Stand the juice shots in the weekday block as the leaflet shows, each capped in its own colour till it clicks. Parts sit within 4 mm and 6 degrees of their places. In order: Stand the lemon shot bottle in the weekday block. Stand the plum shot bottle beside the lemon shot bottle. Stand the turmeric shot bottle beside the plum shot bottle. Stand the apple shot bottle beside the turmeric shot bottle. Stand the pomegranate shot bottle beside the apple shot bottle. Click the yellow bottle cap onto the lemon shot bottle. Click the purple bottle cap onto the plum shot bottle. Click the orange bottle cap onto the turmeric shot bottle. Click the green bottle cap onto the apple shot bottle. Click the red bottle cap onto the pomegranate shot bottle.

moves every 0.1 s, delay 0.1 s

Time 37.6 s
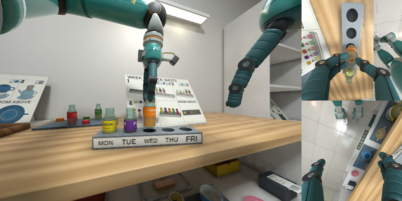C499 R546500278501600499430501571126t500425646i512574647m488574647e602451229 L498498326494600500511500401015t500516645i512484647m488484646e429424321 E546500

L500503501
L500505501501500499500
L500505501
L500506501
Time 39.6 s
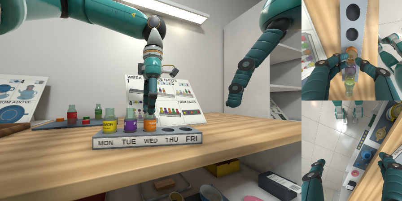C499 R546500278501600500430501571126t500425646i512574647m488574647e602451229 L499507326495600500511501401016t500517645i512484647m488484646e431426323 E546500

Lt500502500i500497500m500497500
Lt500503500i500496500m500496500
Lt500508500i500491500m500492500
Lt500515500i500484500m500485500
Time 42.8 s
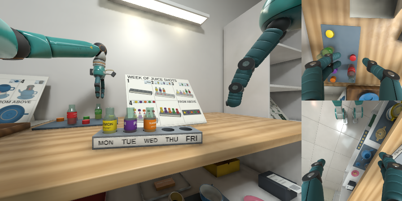C501 R546501279501600500430501572126t500425646i512574647m488574647e601451230 L430495386499600499532499405052t500535645i512466647m488466646e396460323 E546500

L481501539501497500500
L485501532501498500500
L488501525501498500500
L492502518
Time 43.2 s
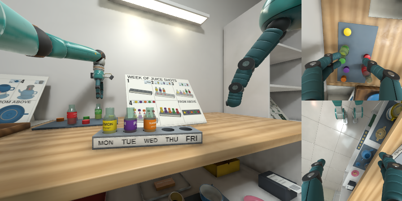C501 R546501279501600500430501572126t500425646i512574647m488574647e601451230 L422495401500600499536499407052t500535645i512466647m488466646e407455330 E546500

L495502512
L497502507
hold
L500501501
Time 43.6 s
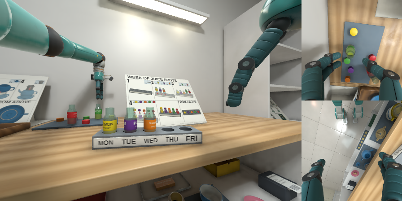C501 R546501279501600500430501572126t500425646i512574647m488574647e601451230 L419496406500600499537500407052t500535645i512466647m488466646e414453333 E546500

L500500500501499500500
L500500500
hold
hold
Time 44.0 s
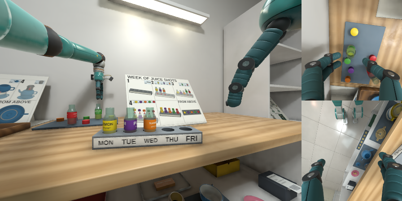C501 R546501279501600500430501572126t500425646i512574647m488574647e601451230 L419496406500600500538500407052t500535645i512466647m488466646e413453333 E546500

L499505500t500495500i500505500m500505500
L498509499500501500500
L498513499t500495500i500505500m500505500
L498515500t500495500i500506500m500505500
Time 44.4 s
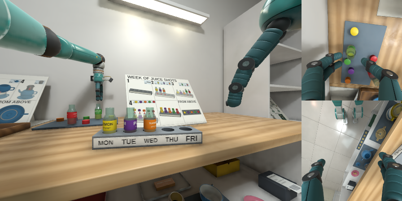C501 R546501279501600500430501572126t500425646i512574647m488574647e601451230 L419499406500600500537500407044t500531645i512470647m488470647e412454333 E546500

L498516500t500495500i500506500m500505500
L499515500t500495500i500506500m500505500
L500512500t500495500i500506500m500505500
L500508500t500495500i500506500m500505500
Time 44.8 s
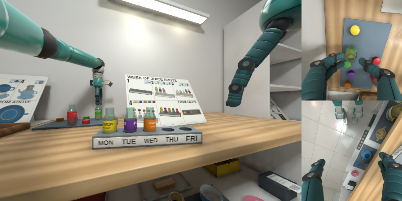C501 R546501279501600500430501572126t500425646i512574647m488574647e601451230 L418505406500600500537500407032t500525645i512476647m488475647e410455332 E546500

L500505500t500495500i500506500m500505500
L500503500t500495500i500506500m500505500
L500502500t500496500i500506500m500505500
Lt500496500i500506500m500505500
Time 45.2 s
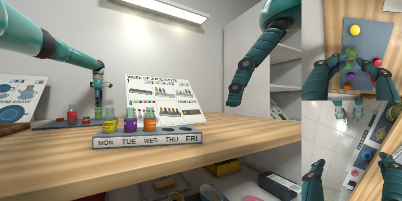C501 R546501279501600500430501572126t500425646i512574647m488574647e601451230 L418508406500600500537501407020t500519645i512483647m488481647e409455332 E546500

Lt500501500i500501499m500505500
L500500500499500500500t500495498i500505498m500504499
Lt500488495i500509496m500507497
Lt500487495
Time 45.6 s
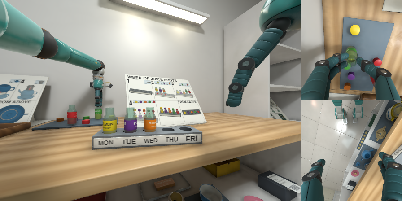C501 R546501279501600500430501572126t500425646i512574647m488574647e601452230 L418508406500600500537500407017t500519645i512485647m488484647e410455332 E546500

hold
Lt500489496i500509497m500508497
L500499500
L500493500
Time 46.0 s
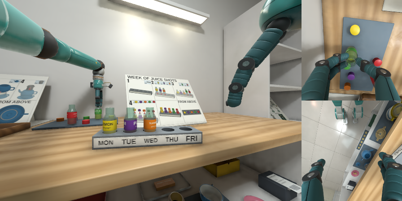C501 R546501279501600499430501572126t500425646i512574647m488574647e601451230 L418508406500600500537500407016t500517645i512485646m488484646e410455332 E546500

L501486498
L507480491t500488496i500510497m500509497
L513478481t500487495i500511496m500510496
L520478470t500486495i500512496m500511496
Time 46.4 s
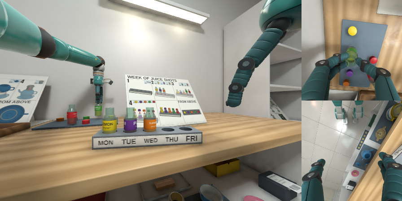C501 R546501279501600499430501572126t500425646i512574647m488574647e601451230 L420501403500600500537500407016t500517645i512485647m488484646e409455331 E546500

L525480462t500485494i500513495m500512495
L529482457e479507486
L530485456
L530487456
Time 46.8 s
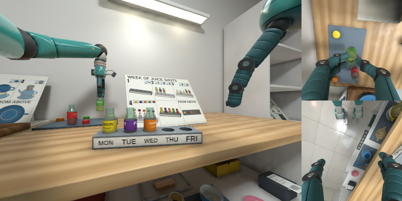C499 R546500278501600499430501571126t500425646i512574647m488574647e602451229 L431492385499600501537501407015t500517645i512486647m488484646e399458324 E546500

L531488456499500499500
L532488457
L534488458
L537488460
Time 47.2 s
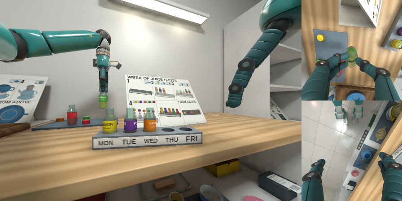C499 R546500278501600499430501571126t500425646i512574647m488574647e602451229 L445487366500600501537501407015t500517645i512486647m488484646e395461321 E546500

L540488462
L542488466
L545488469
L547488472
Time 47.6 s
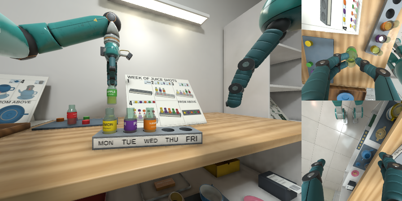C499 R546500278501600499430501571126t500425646i512574647m488574647e602451229 L462482351500600501537501407015t500517645i512486647m488484646e400458324 E546500

L548488475
L549490477500500500500
L549492478
L550496479e540481509
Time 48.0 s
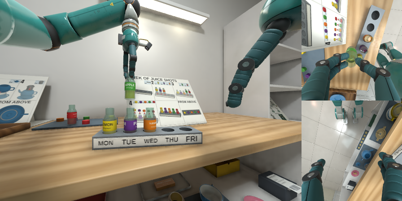C499 R546500278501600499430501571126t500425646i512574647m488574647e602451229 L483477340500600501537501407015t500517645i512486647m488484646e413448330 E546500

L550501479e541485508
L547512480
L543520482
L531528487
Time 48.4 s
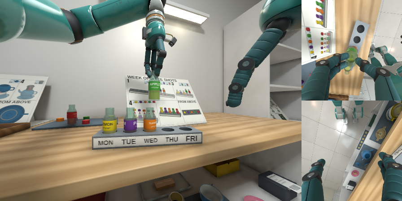C501 R546501279501600499430501572126t500425646i512574647m488574647e601451230 L505480332499600500537501407015t500517645i512486647m488484646e431441335 E546500

L520532492
L510530497
L504524499
L500516500
